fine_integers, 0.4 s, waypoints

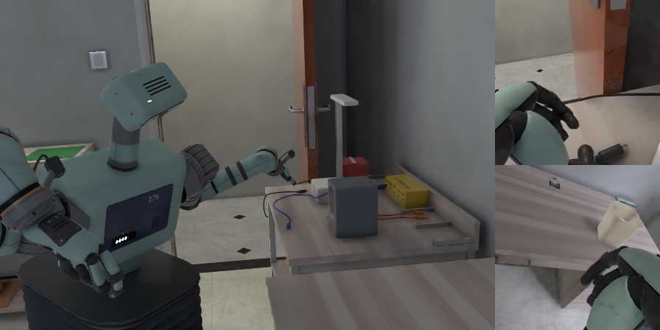R 507 -334 273, -14 24 -96, 98 14 -10, 37, tips 13 5 95, 12 73 96, 5 37 62. L 57 763 41, 41 49 -77, 77 -64 0, 12, tips 14 -22 90, 15 -56 91, 5 -36 62. Base. Camera 1030 -632 574, -63 73 -26, 77 64 -6
50699,-33435,27342,-18961,-21589,-1342,3738,1253,494,9505,1223,7329,9587,474,3655,6232,5660,76326,4093,-24506,-11489,-8866,1170,1403,-2191,9017,1451,-5634,9104,517,-3610,6200,0,0,0

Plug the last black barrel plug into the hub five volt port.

50718,-33457,27326,-18955,-21585,-1346,3855,1268,489,9502,1226,7340,9590,482,3678,6261,6884,77985,2093,-24499,-11460,-8962,1158,1410,-2245,8961,1450,-5711,9119,515,-3615,6197,-7,-8,3
